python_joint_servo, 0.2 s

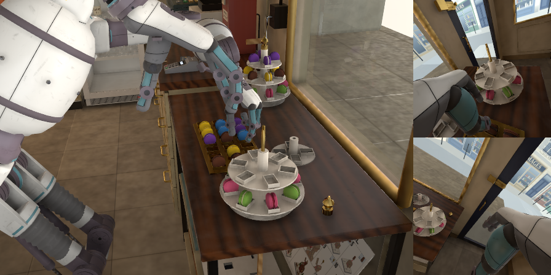R joints 56 80 23 114 87 -107 20, 504 -547 1302, -1 0 -100, 100 1 -1, 119, tips 21 -14 152, 30 130 154, 6 130 155. L joints 112 38 -86 116 70 -56 45, 638 -77 988, -14 -16 -98, -74 67 0, 23, tips 22 -28 153, 22 -89 155, 8 -54 92. Torso joints 426. Base. Camera 532 -1166 1563, 0 88 -47, 100 -2 -4
right.servo_j([0.980, 1.391, 0.404, 1.988, 1.513, -1.866, 0.354])
right.gripper.move(0.119)
right.move_thumb(0.021, -0.014, 0.152)
right.move_index(0.030, 0.130, 0.154)
right.move_middle(0.006, 0.130, 0.155)
left.servo_j([1.961, 0.658, -1.509, 2.032, 1.223, -0.979, 0.789])
left.gripper.move(0.023)
left.move_thumb(0.022, -0.028, 0.153)
left.move_index(0.022, -0.089, 0.155)
left.move_middle(0.008, -0.054, 0.092)
torso.move(0.426)
base.move(0.000, 0.000, 0.000)

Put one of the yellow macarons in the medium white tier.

right.servo_j([0.975, 1.386, 0.404, 1.990, 1.507, -1.868, 0.353])
left.servo_j([1.943, 0.715, -1.530, 2.011, 1.392, -0.922, 0.343])
left.move_middle(0.008, -0.054, 0.093)
torso.move(0.428)
